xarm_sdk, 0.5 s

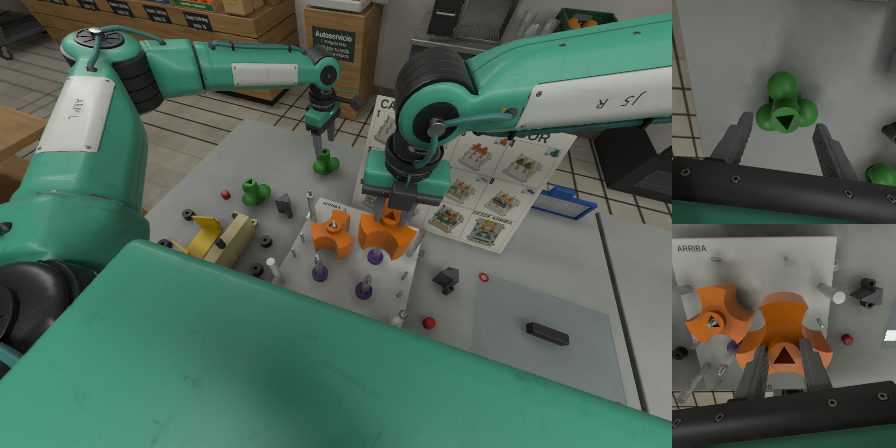R 374 6 1048, 0 0 -100, 11 -99 0, 33. L 666 241 924, 0 0 -100, -98 17 0, 64. Base. Camera 122 23 1387, 51 17 -84, 32 -95 0
right.set_servo_cartesian([374.5, 6.4, 1047.7, -180.0, -0.1, 6.0])
right.set_gripper_position(253)
left.set_servo_cartesian([666.1, 241.3, 923.9, 179.9, -0.1, -100.1])
left.set_gripper_position(496)
base.move(0.0, 0.0, 0.0)

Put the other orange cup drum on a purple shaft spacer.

right.set_servo_cartesian([378.2, 8.6, 1036.4, -180.5, -0.2, 6.0])
right.set_gripper_position(0)
left.set_servo_cartesian([666.4, 240.8, 924.0, 179.9, -0.1, -100.1])
base.move(0.1, 0.0, 0.0)
